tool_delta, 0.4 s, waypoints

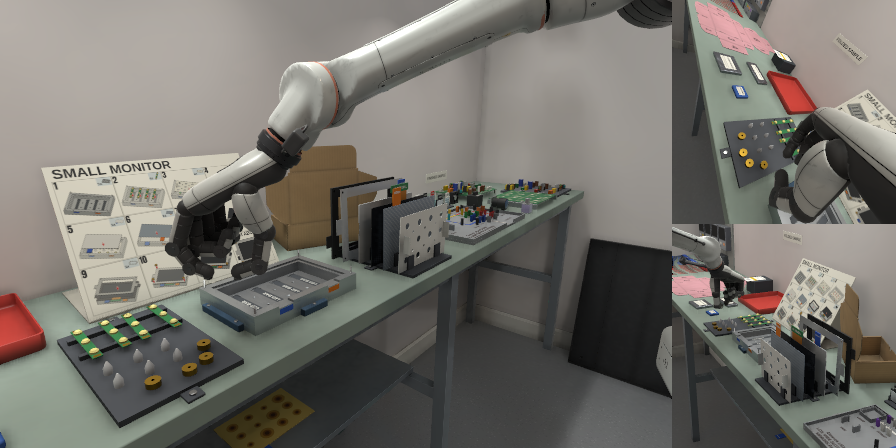R -167 219 541, -3 100 0, -100 -3 3, 10, tips 24 44 155, 25 89 156, 9 62 105, -14 57 94, -30 55 85. Base. Camera 339, 0 25 97, 100 2 0

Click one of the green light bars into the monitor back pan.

R500500500500500500501t500500500i499500500m500500500r500500500l500500500 B550602426
